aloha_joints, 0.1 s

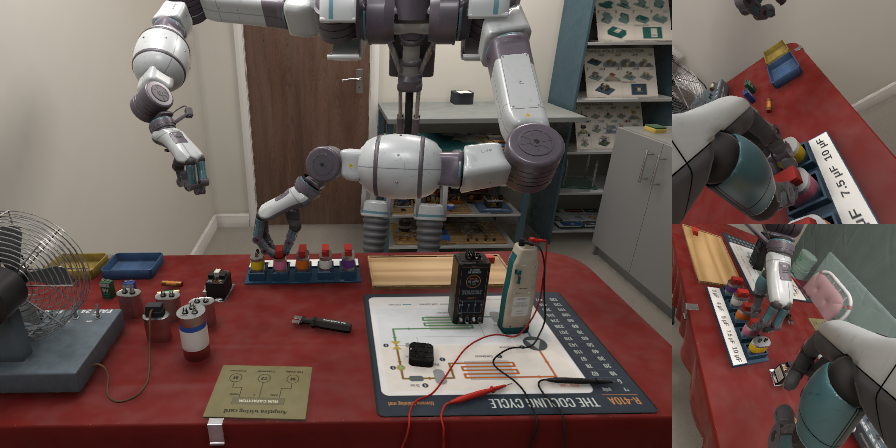R joints 59 103 -84 114 128 -34 -74, 374 -526 196, 1 -1 -100, 57 82 0, 10, tips 24 37 133, 26 80 136, 8 54 93. L joints 63 13 -91 103 40 -53 21, 429 -280 85, 1 -2 -100, -28 96 -2, 11, tips 21 -42 153, 34 -74 154, 10 -74 154. Torso joints 554. Base. Camera 1438 65 600, -90 -18 -39, -19 98 -1
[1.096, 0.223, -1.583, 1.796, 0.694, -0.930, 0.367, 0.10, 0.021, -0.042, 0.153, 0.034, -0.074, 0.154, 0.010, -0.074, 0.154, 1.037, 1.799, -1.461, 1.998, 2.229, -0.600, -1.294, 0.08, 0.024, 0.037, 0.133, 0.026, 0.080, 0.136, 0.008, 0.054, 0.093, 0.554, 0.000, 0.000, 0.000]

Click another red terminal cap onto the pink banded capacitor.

[1.087, 0.221, -1.590, 1.779, 0.687, -0.920, 0.359, 0.00, 0.025, -0.075, 0.139, 0.031, -0.057, 0.148, 0.008, -0.058, 0.146, 1.040, 1.798, -1.459, 1.994, 2.233, -0.603, -1.298, 0.08, 0.024, 0.037, 0.133, 0.026, 0.079, 0.136, 0.008, 0.054, 0.092, 0.553, 0.000, 0.000, 0.000]
